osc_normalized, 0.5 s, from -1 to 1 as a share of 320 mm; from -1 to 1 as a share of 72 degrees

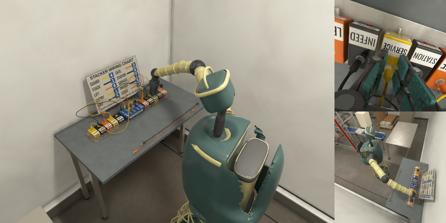R 916 -649 926, 18 -4 -98, 15 99 -1, 21. Base. Camera -202 829 2212, 42 -65 -63, -83 -55 1

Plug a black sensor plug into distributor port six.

[-0.084, -0.027, 0.232, -0.033, 0.065, 0.047, -0.07, 0.000, 0.000, 0.000]
